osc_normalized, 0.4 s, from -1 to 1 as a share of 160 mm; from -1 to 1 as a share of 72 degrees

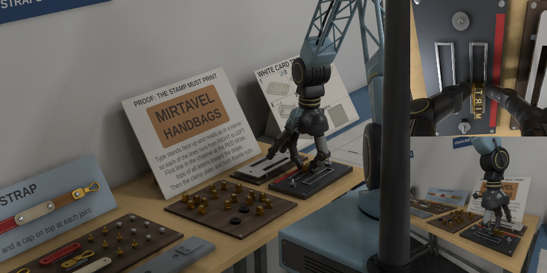R 565 -318 34, 7 1 -100, 100 4 7, 21, tips 0 -23 176, 30 109 169, 0 21 178, -30 110 168. Base. Camera -606 1072 809, 71 -61 -35, -67 -74 -6

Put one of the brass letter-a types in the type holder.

[0.005, 0.008, 0.113, 0.000, 0.000, -0.014, 0.72, 0.000, 0.000, 0.000, 0.000, 0.065, -0.050, 0.000, 0.000, 0.000, 0.000, 0.045, -0.037, 0.000, 0.000, 0.000]
